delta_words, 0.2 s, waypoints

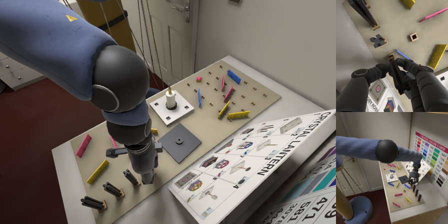R -94 499 174, -3 100 6, -7 -6 100, 0, tips 0 -12 176, 15 17 179, -15 2 175. Base. Camera 1472, -6 79 61, 100 7 0

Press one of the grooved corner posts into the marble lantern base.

R right 5 up 17 away 22 ccw 9t500511495i500484495m500498499 B500500500
